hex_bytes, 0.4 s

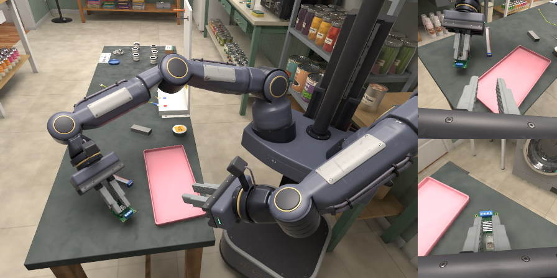R -175 532 381, 60 65 -47, -62 1 -78, 13. L -4 449 362, -75 45 48, 55 3 83, 26. Camera 584, 4 63 77, 100 -7 0

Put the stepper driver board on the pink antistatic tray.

7067768CF8BB823743FFB7C471CA0C7F77837E0C33
